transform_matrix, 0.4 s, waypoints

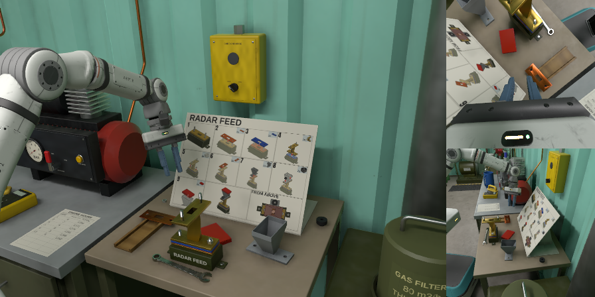R 641 128 159, -5 -32 -95, -94 33 -7, 26. Camera 68 -677 612, 64 67 -38, 71 -71 -5
matrix: -0.337 -0.940 -0.045 0.641 -0.886 0.333 -0.324 0.128 0.320 -0.069 -0.945 0.159; gripper: 0.026

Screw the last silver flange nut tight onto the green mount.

matrix: 0.191 -0.975 0.115 0.657 -0.921 -0.218 -0.323 0.184 0.340 -0.044 -0.939 0.146
